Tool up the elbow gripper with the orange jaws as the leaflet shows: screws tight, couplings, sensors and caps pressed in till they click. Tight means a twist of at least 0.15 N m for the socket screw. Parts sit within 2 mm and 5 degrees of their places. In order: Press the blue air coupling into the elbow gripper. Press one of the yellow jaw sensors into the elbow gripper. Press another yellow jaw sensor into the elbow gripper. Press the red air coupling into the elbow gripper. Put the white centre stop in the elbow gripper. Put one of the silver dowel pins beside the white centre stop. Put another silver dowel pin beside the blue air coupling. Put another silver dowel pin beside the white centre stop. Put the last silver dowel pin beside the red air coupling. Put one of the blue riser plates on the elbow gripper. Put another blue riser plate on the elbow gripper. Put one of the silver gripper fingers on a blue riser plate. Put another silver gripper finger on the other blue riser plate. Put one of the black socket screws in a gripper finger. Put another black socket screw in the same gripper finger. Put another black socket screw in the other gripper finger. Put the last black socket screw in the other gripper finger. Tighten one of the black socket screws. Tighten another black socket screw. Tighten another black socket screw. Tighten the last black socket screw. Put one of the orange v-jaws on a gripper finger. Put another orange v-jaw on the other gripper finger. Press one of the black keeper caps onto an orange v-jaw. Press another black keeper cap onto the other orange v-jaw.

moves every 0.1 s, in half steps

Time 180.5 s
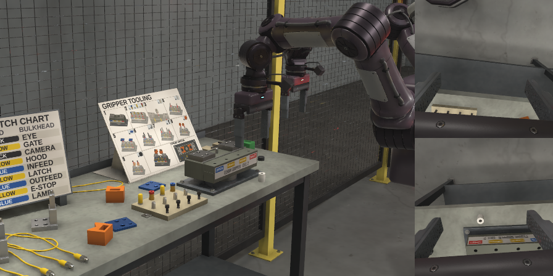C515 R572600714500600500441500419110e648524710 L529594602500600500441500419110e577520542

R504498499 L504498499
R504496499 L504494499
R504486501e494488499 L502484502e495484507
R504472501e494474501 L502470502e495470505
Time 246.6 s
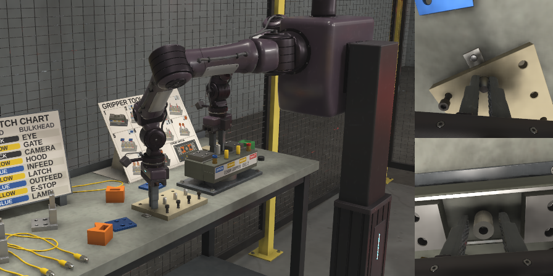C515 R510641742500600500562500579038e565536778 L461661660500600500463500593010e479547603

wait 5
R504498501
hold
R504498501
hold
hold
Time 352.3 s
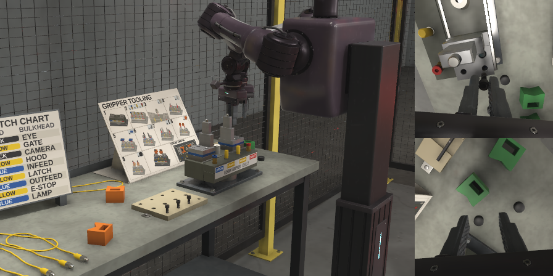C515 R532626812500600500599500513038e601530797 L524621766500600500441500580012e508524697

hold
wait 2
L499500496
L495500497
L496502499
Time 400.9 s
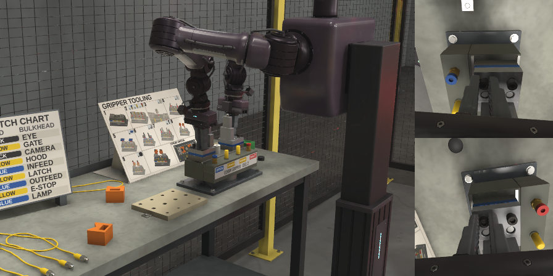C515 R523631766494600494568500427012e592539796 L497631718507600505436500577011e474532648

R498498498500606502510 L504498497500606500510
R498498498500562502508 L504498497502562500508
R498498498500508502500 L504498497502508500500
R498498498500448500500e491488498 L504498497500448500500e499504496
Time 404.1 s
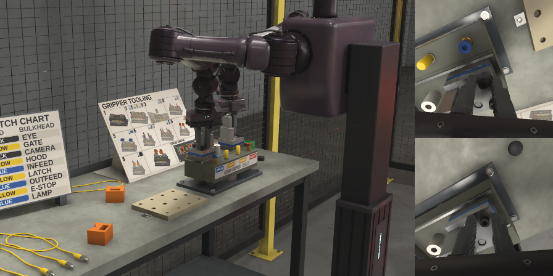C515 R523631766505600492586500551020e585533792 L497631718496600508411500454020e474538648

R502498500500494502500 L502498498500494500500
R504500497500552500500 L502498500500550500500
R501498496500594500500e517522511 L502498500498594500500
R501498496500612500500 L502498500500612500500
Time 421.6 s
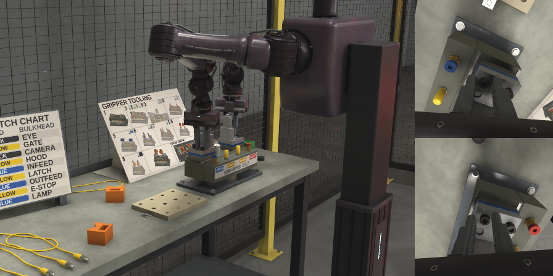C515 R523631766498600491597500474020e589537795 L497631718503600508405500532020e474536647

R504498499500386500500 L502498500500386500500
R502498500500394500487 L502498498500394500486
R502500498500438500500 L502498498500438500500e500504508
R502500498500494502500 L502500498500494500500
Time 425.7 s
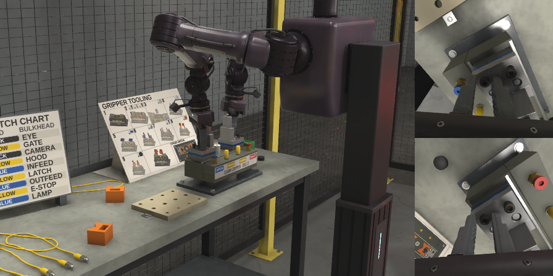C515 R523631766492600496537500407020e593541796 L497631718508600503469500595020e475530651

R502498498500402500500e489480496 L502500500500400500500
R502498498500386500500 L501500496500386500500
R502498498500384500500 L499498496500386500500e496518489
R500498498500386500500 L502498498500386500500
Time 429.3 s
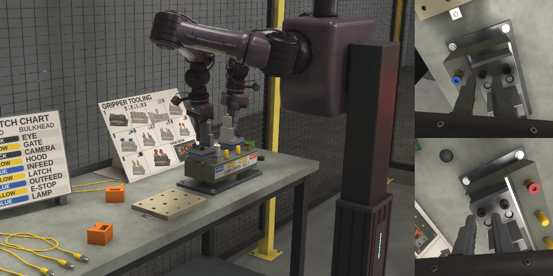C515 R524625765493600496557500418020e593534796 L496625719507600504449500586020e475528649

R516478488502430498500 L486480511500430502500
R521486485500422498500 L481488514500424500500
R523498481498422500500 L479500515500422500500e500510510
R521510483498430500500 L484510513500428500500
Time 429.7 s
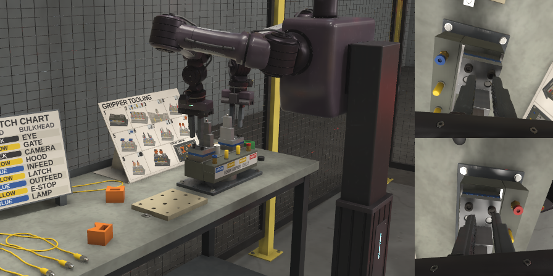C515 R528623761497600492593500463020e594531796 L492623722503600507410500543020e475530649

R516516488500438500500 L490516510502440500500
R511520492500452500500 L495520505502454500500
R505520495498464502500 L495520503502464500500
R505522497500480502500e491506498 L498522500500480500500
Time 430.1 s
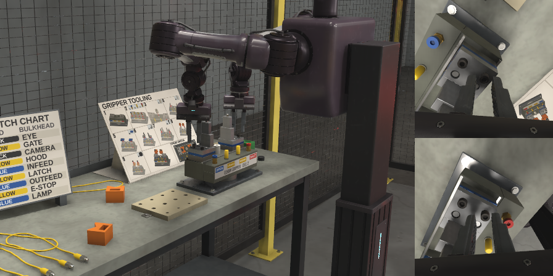C515 R530628760499600491600500496020e593532795 L490628724501600508401500511020e474535650

R505522497e489502496 L502522498
R504514497500500500500e491504498 L504514497
hold
hold
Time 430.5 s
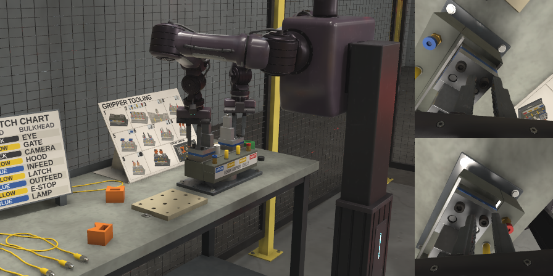C515 R530630760499600492600500497020e592532795 L490630724501600508401500511020e474536650

L502500498
R502498498500502500487 L502500498500500500486
R500498498500506500500 L500498498500504500500
R500500498500516500500 L502498500500516500500
R502500498500554500500 L502500500502556500500
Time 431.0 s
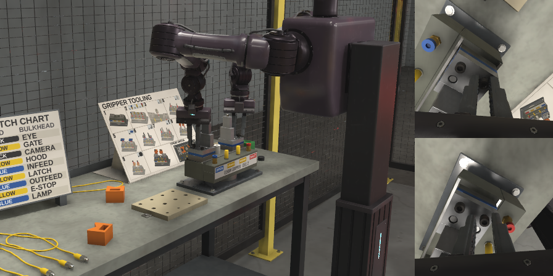C515 R530630760499600491600500490015e592533795 L490630724501600508401500516012e474536650

R504500499500594500500 L502500500502596500500e504482509
R502500500500612500500 L502500500500612502500
R500500500500616500500e507516503 L502502500500614502500
R500500500500616500500 L502502500500614500500e510476529
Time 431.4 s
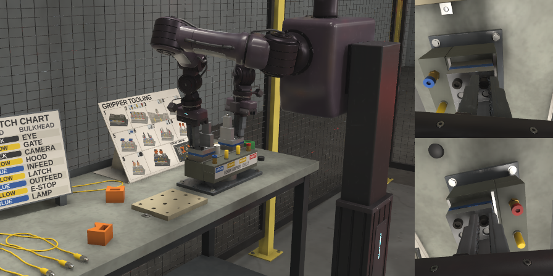C515 R530630760493600495563500422012e596537797 L490630724507600505443500582012e475532653

R500500500500616500500 L502502498500616500500
R500500500500616500500 L502502498500616500500e516468536
R500500500500606500510 L502502498500606500510
R500500500500562502508 L502502498500562500508
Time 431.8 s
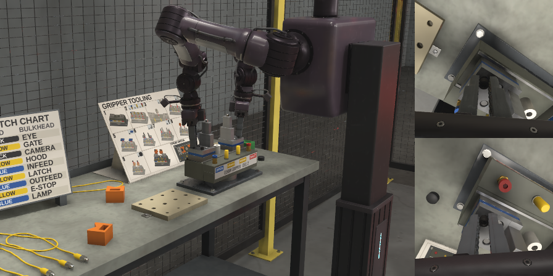C515 R530630760492600502482500402012e595540797 L490630724508600498525500597012e479525660

R500500500500506502500e498486498 L502502498500506500500
R500500500500448500500e498470498 L502502498500448500500e491518486
R502500498500404500500 L502502498500404500500
R502498498500388500500e502480500 L502500498500386502500e486526474
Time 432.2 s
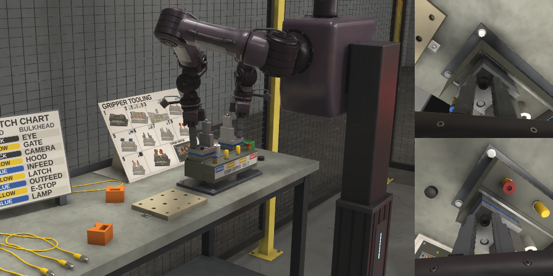C515 R530631760491600499513500401020e595537797 L490631724509600500494500600020e477528657

R504498497500386500500 L504498497500384502500
R502496498500384500500 L504496497500386500500
R504498497500384500500 L502498498500386500500
R502500498500384500500 L500500498500384500500e496522491
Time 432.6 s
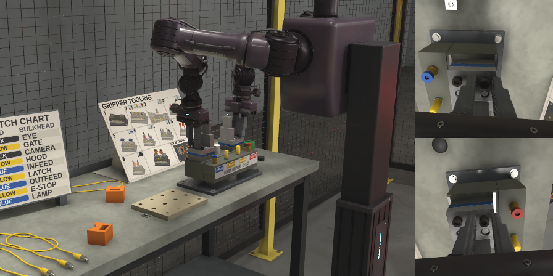C515 R530630760495600493579500438020e594533796 L490631724506600506426500567020e475534651

R502500498500394500487 L500500498500394500486
R502498498500438500500 L502498500500438500500
R502498500500494502500 L504498499500494500500
R502498500500552502500 L502498500500552500500
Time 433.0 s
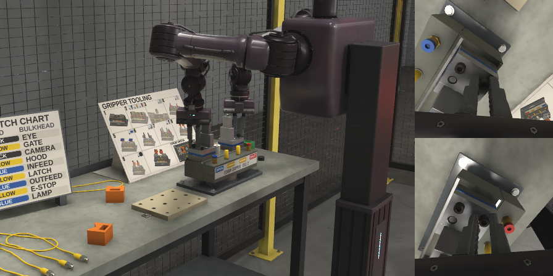C515 R530630760500600491600500493013e592531795 L490631724501600508401500514012e474536650

R502498500500596500500e512518508 L502498500500596500500e504480511
R502498500500612500500 L502498500500612500500
R502498500500614500500 L502498498502616500500
R502498500500616500500e500518502 L502498498502616500500e512472526
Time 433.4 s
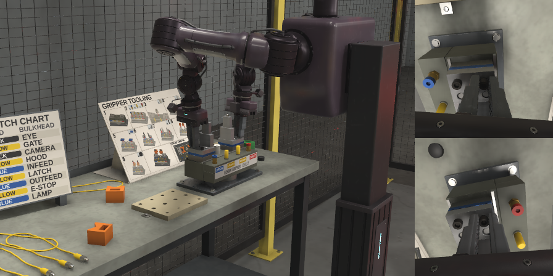C515 R530631760493600494563500422012e596536797 L490631724507600505443500582011e475532653

R502498500500616500500 L502498498500614502500
R502498500500616500500 L502498498500614502500
R502498500500606500510e487512497 L502498498500606500510
R502498500500562500508 L502498498500562500508
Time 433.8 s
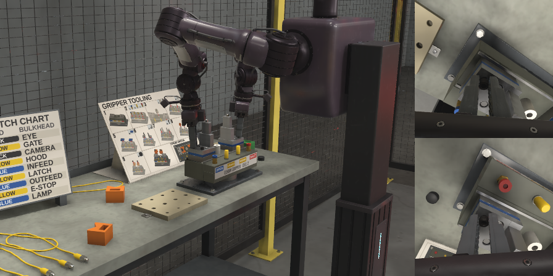C515 R530631760491600502482500402012e595539797 L490631724509600498525500597011e478526660

R502498500500506500500 L502498498502508500500
R502498500500448500500 L502498498502448502500e494510489
R502498498500404500500 L502498498500404502500
R502498498500386500500 L502498498500388500500
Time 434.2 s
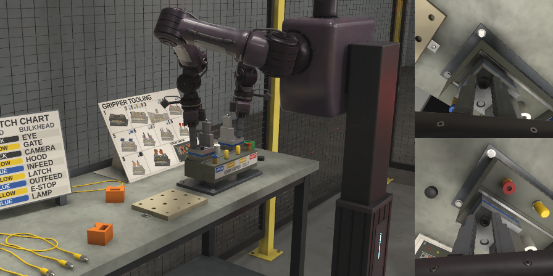C515 R530630760491600499513500401020e596538797 L490631724508600501494500600019e477527657

R502500498500384500500e495482497 L502500498500384498500
R500500498500384500500 L502500498500384500500
R502498498500384500500 L502498498500384500500e492526483
R502498498500386500500 L502498498500384500500
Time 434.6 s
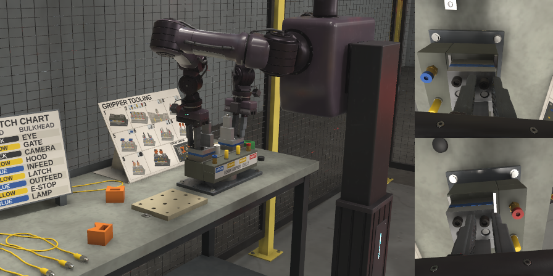C515 R530631760495600493579500439020e595534796 L490631724505600507426500567019e474534651

R502498498500394502486 L502498500500394500487e497520496
R502500498500438500500 L502500498500438500500
R502498500500494500500 L502498500500494500500
R504498499500552500500 L502498500500552500500
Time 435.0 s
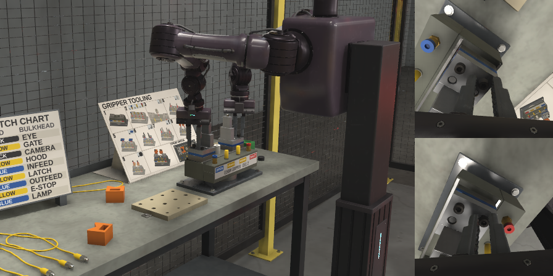C515 R530631760499600491600500491012e592532795 L490631724501600508401500516019e474537650

R502498498502596500500e513516505 L502498500500596500500e502480512
R502498498502612500500 L502498500500612500500
R500498500500614500500 L502498500500614500500
R500498500500616502500e505516503 L502498500500616500500e510472529
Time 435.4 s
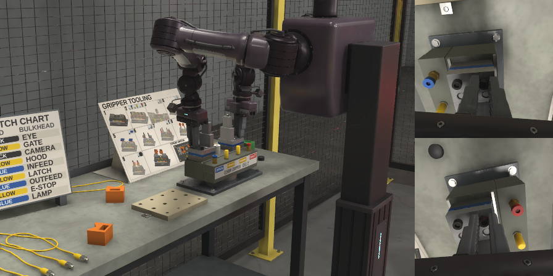C515 R530631760494600495563500422012e595536797 L490631724507600505443500582012e475532653

R500498500500616502500 L502498500502616500500
R500498500500614500500 L504498497502616500500
R500498500500606500510e487512497 L502498498500606502510e518470535
R500498500500562502508 L502498498500560500508
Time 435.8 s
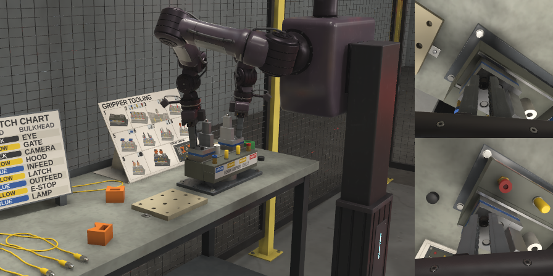C515 R530631760492600502483500401012e594539796 L490631724508600498525500597012e478525660

R500498500500508502500 L502498498500506500500
R500498500500448500500 L504498497500448500500
R502498498500404500500 L502498498500406500500
R502498498500388500500e504482499 L502500498500388500500e486530474
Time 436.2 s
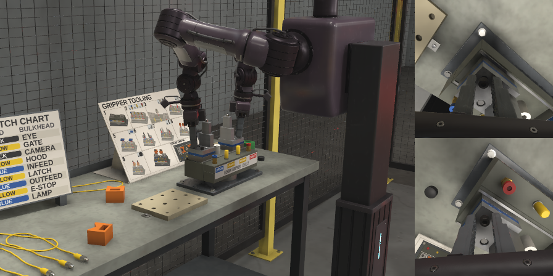C515 R530631760491600499513500401020e596538797 L490631724509600500494500600020e477528657

R502498498500386500500 L502500498500384502500
R502498498500384500500 L502498498500384502500
R504500497500384500500e484480493 L500498498500384500500e492526483
R502500498500384500500 L502500498500386500500
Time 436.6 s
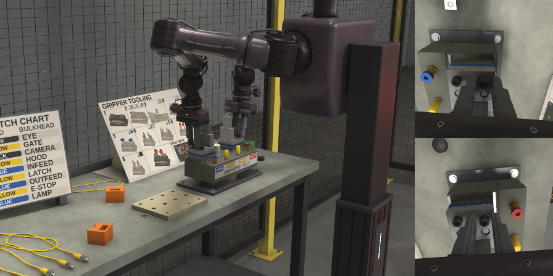C515 R530631760495600493585500447020e595534796 L490631724505600507419500558020e475534651

R502498498500394500487 L502500500500394500487
R502498500500438500500 L502500498500438500500
R502498500500494502500 L502498498500494500500
R504500497500552500500e507508503 L504498497500552500500e501484506
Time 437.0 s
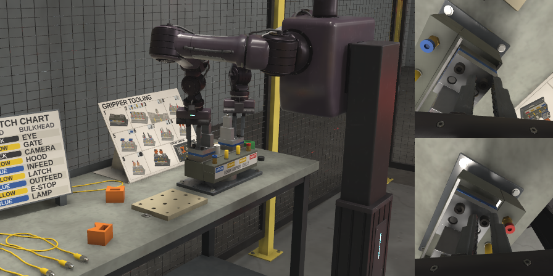C515 R530630760500600491600500493015e592532795 L490631724501600508401500514020e474537650

R502498498500594500500 L502498500500594500500
R502498498500612500500 L502498500500612500500
R500498498500616500500e509520504 L502498500502616500500e509472525
R500498498500616500500 L504498499502616500500
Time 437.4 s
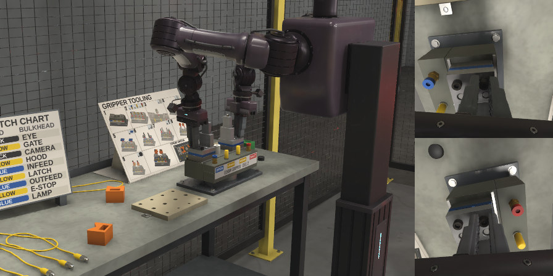C515 R530631760494600494571500430012e596536797 L490631724506600505434500575012e475532653

R500498498500616500500 L504498499500616500500
R500498498500616500500e489512498 L504498499500616500500
R500498500500606502510 L504498497500606500510
R500498500500560502508 L504496497500560500508
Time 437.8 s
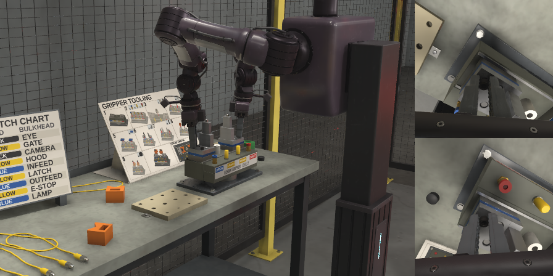C515 R530631760492600501491500400012e595539797 L490631724508600499516500599012e478525660

R500498500500514500500 L504496497500514500500
hold
hold
hold
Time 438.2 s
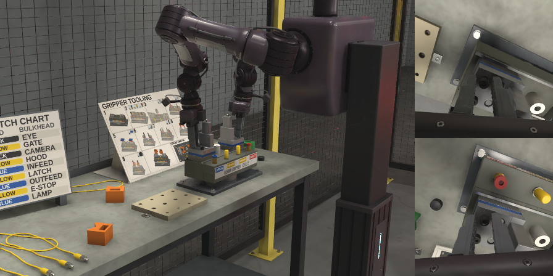C515 R530630760492600502476500403020e594539796 L490631724508600497531500595020e479525660

hold
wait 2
R502498498500450500500 L502500498500450500500
R502498498500402500500e506488501 L502500498500400500500
R502500498500386500500 L502500498500386500500e488526474
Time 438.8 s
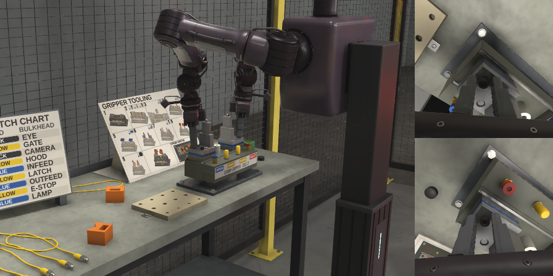C515 R530631760492600499513500401020e595538797 L490631724508600500494500600020e477529657

R500498498500384502500 L500498498500386500500
R500496498500384502500 L502498498500384500500
R504500497500386500500e484480493 L502500498500384500500
R502498498500384500500 L502498500500384500500
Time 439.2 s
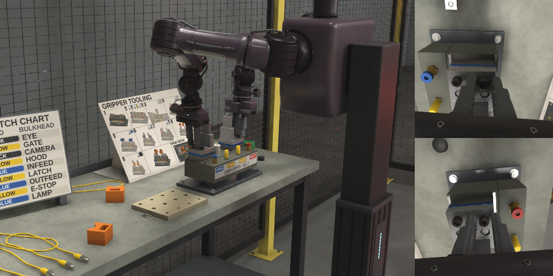C515 R530631760495600493585500447020e595534796 L490631724505600507419500558020e475534651

R502498500500392500487 L502498498500394500487
R502498498500438500500 L501500496500438500500e500508502
R502498498500494500500e493496497 L502500500500494500500
R504500499500552500500e505508503 L502498500500552500500
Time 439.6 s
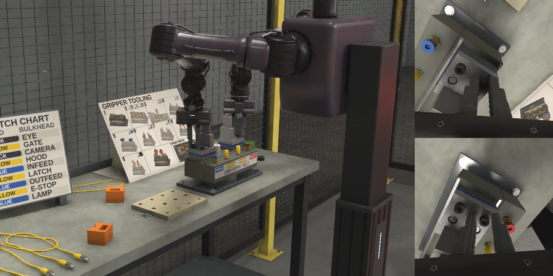C515 R530630760499600491600500491014e592532795 L490631724501600508401500516012e474536650

R502500500500596500500 L502498500500596500500
R502500500500614500500 L502498500500614500500
R502500500502616500500e507518505 L502498500500616500500
R502500500502614500500 L504498499502616500500
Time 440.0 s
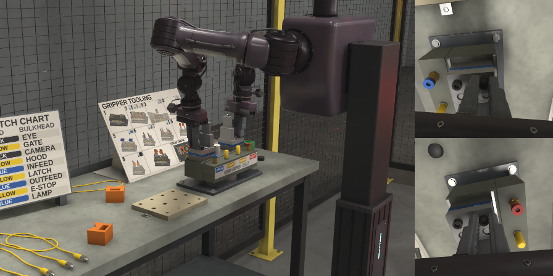C515 R530630760493600495563500422012e595536797 L490631724507600504443500582011e475532653

R502500500500614500500 L504498499502614500500
R502500500500616500500e493514497 L504498499500616500500e516470536
R502500500500608500510 L504496499500608500510
R502498500500562502508 L504496497500562500508
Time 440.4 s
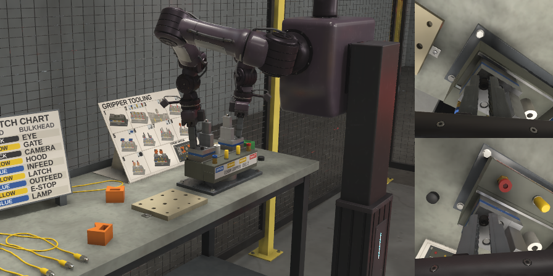C515 R530630760492600501491500400012e594539797 L490631724509600498516500599011e478526660

R502498500500506502500 L504496497502506500500
R502498500500448500500 L504496497502448502500
R502500498500404500500e504486501 L502498498500404502500e487526476
R502500498500388500500 L500500498500386500500
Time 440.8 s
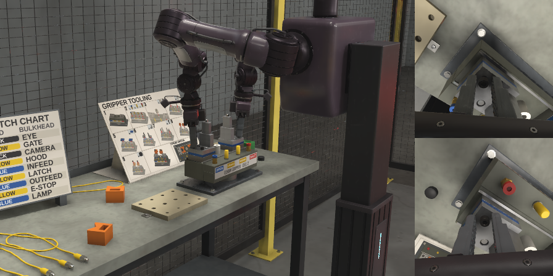C515 R530631760491600499513500401020e596538797 L490631724508600501494500600019e477528657

R500498498500384500500 L500500498500384500500e489528476
R500498498500384500500 L502500498500384500500
R502498498500384500500e484478493 L502498500500384500500
R504498497500384500500 L502498498500384498500
